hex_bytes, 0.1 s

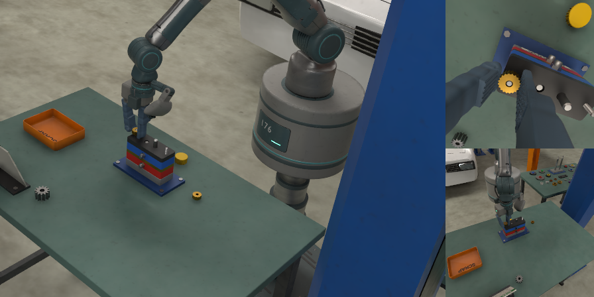R -109 1048 1581, 0 100 0, 83 0 -55, 24. Base. Camera 1170, 7 56 83, 99 -12 0

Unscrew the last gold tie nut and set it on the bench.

8227FD8007FD801529FFF800800800
